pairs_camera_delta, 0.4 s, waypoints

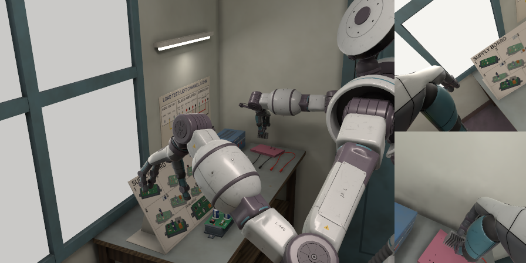R 389 -2 2411, 6 93 36, 59 -32 74, 3, tips 21 41 152, 25 75 154, 9 54 84. L -93 178 1244, 3 95 32, 85 14 -51, 119, tips 21 14 152, 30 -130 154, 6 -130 154. Base. Camera 905, -3 -95 -32

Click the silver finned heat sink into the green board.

R: position x=-28 y=+4 z=-75 rotation rx=-2.0 ry=-26.6 rz=-9.0 grip=-3 thumb thumb_x=+3 thumb_y=+21 thumb_z=-7 index index_x=+3 index_y=-21 index_z=-8 middle middle_x=+0 middle_y=+1 middle_z=-4 | L: position x=+0 y=+0 z=+0 rotation rx=-0.1 ry=+0.0 rz=+0.0
